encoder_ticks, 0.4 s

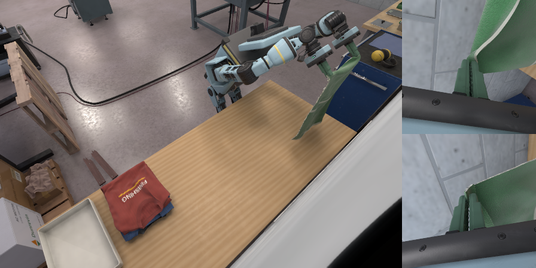R joints 147 16 -72 67 -118 90 -42, 653 -109 583, 84 -2 -54, -54 0 -84, 4. L joints 147 22 -73 71 65 -87 -44, 655 150 582, 84 -1 -54, -54 0 -84, 2. Torso joints 408. Base. Camera 904 -1086 1207, -48 37 -80, 64 77 -3
3725,2228,1226,2814,709,3067,1567,4,3722,2302,1218,2859,2786,1055,1544,2,408,0,0,2048

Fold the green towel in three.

3716,2206,1221,2747,703,3033,1534,3,3711,2277,1214,2793,2774,1086,1509,0,408,0,0,2048
